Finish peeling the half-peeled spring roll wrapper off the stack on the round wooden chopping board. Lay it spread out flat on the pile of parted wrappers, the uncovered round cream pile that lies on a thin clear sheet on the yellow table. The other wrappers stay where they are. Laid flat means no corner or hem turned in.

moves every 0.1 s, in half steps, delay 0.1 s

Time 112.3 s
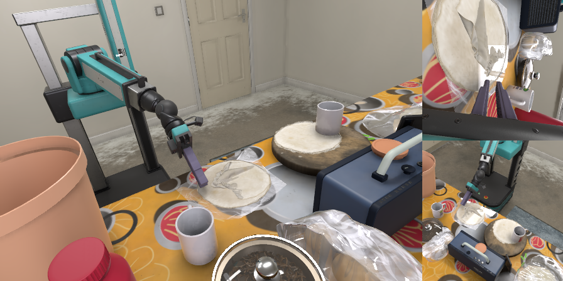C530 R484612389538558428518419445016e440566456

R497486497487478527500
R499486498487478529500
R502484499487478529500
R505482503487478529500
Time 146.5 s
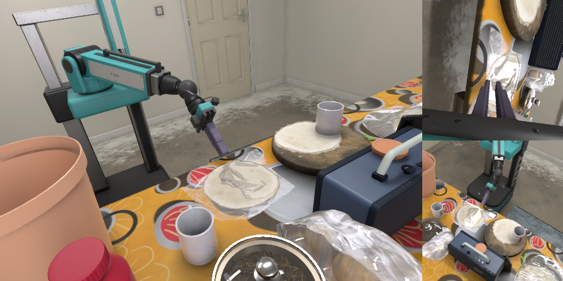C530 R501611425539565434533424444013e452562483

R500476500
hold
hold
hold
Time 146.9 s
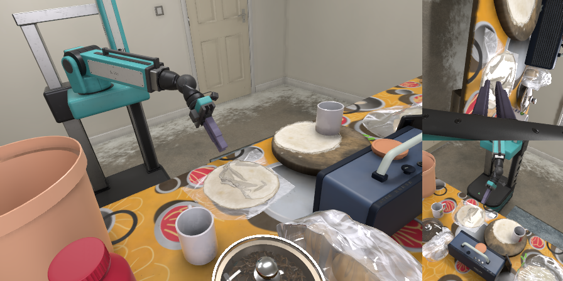C530 R501607425539565434533424444013e452558483

R499500496500502500500
R500500494502504499500
R499498490506506500500
R499498490506508500500
R501498487508510500500
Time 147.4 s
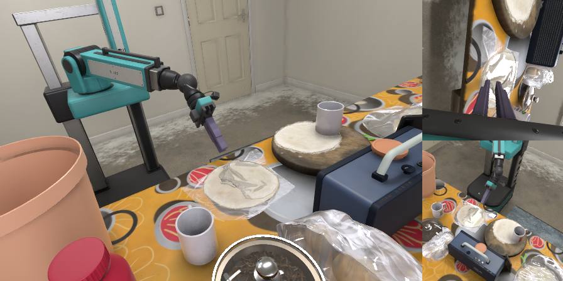C530 R501607424537566435531425441013e453557482

R500498485510512499500
R499496482515514500500
R499496482516518500500
R501498481519520501500
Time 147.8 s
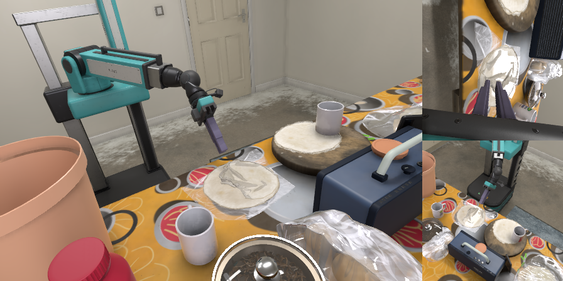C530 R500606421531572438525430433013e457554478

R501500481519524501505
R501500481521524500500
R500500484523526500510
R501500483523526500500
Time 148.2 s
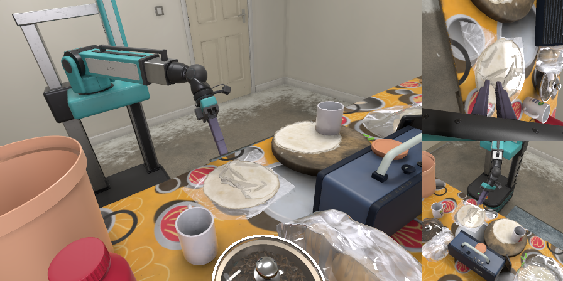C530 R501606417522579443514440422015e464549470

R502502485523528500507
R503504487525528499500
R503502487525528499508
R504502486525528501500
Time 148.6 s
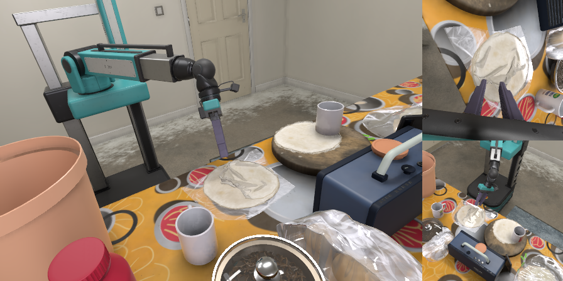C530 R501607414511589456495456410038e471544460

R504502486525528501508
R504502486525528499500
R507502488523526500507
R509502487523526500500
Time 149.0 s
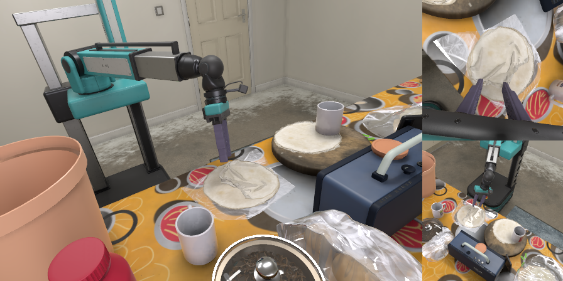C530 R502607411505595469478471407046e478540448

R508504485523526500506
R506504486523524500500
R506502486521522500504
R508504483518520499500
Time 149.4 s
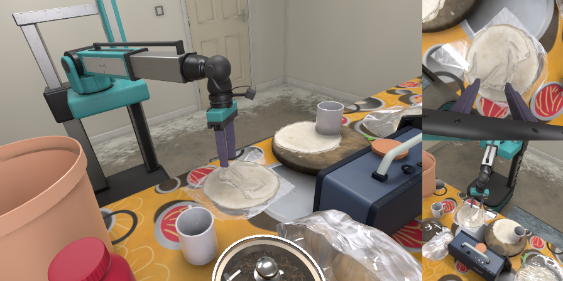C530 R504608408500599486460488409064e484539435

R507504481516520500500
R505506482515518500500
R505508482513514501500
R504510484508508500500
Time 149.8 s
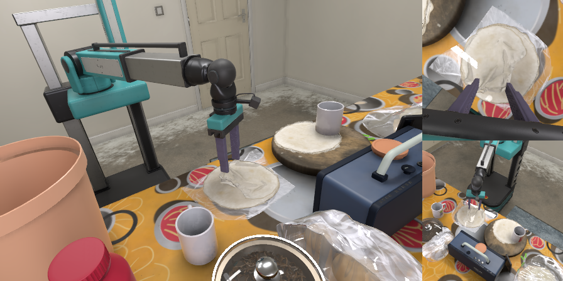C530 R505609404499600498447498415064e486539423

R502510485504504499503
R499510490
R500508492
R500508494
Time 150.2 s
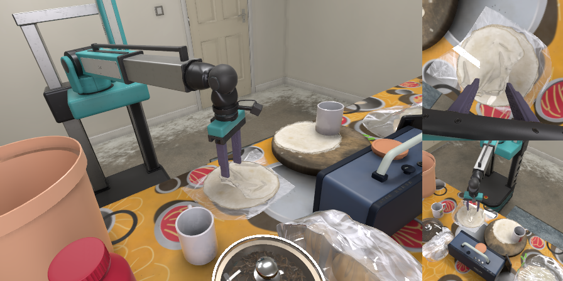C530 R505611402500600501445501416064e487541418

R501506496
hold
hold
hold
R501508502499500502503
